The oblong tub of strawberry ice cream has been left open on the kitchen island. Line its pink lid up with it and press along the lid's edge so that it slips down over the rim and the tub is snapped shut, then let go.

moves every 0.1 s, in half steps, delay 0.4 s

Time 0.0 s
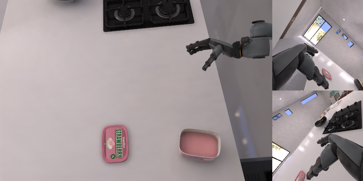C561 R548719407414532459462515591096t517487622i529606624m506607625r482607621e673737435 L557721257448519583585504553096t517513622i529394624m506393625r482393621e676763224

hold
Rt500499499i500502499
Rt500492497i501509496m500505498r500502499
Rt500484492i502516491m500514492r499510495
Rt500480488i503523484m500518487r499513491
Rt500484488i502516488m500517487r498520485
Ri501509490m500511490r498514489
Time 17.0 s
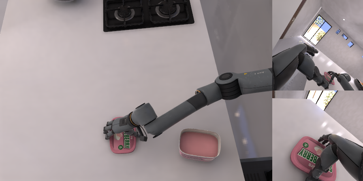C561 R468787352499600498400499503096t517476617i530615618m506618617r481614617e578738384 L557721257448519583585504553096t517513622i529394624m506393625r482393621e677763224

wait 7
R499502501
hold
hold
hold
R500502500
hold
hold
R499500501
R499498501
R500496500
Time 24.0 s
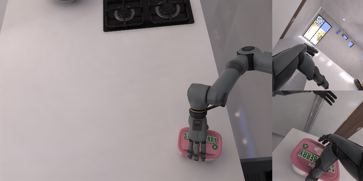C561 R550765335515598491477494403096t517478618i530615618m506618617r481614617e608747422 L557721257448519583585504553096t517513622i529394624m506393625r482393621e677763224

R501504499
R501502499499502499500
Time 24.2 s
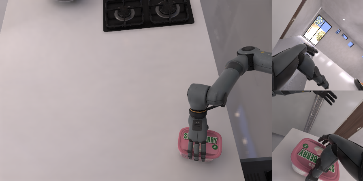C561 R550766335515598491478494403096t517478618i530615618m506618617r481614617e608747422 L557721257448519583585504553096t517513622i529394624m506393625r482393621e677763224

R503500500499506499500
R503502503
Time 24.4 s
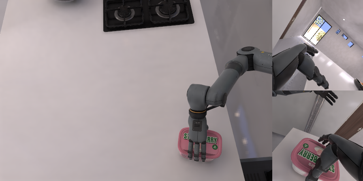C561 R550766335515598491480494402096t517477618i530615618m506618617r481614617e607747422 L557721257448519583585504553096t517513622i529394624m506393625r482393621e677763224

R500502503499500501500
R497502503499498501500
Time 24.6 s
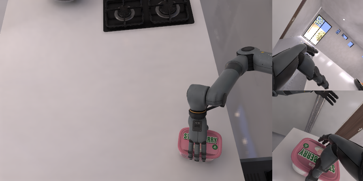C561 R550766335515598491478494403096t517477618i530615618m506618617r481614617e607747422 L557721257448519583585504553096t517513622i529394624m506393625r482393621e677763224

R497502503500496500500
R496500501
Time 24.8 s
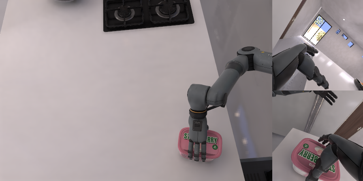C561 R550766335515598490477494403096t517478618i530615618m506618617r481615617e608747422 L557721257448519583585504553096t517513622i529394624m506393625r482393621e677763224

R496500499
R497502497500502500500
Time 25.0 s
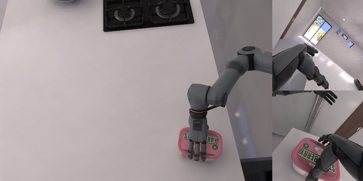C561 R550766335515598490478494403096t517478618i530615618m506618617r481615617e608747422 L557721257448519583585504553096t517513622i529394624m506393625r482393621e677763224

R500502497
R501502499
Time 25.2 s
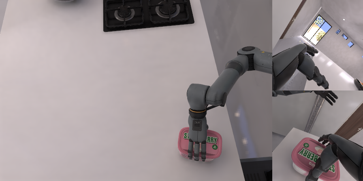C561 R549766336515598491479494402096t518478618i530615618m506618617r481615617e608747422 L557721257448519583585504553096t517513622i529394624m506393625r482393621e677763224

R501502499
hold
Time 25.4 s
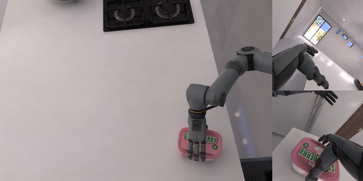C561 R549766335515598491479494402096t518478618i530615618m506618617r481615617e607747422 L557721257448519583585504553096t517513622i529394624m506393625r482393621e677763224

hold
hold
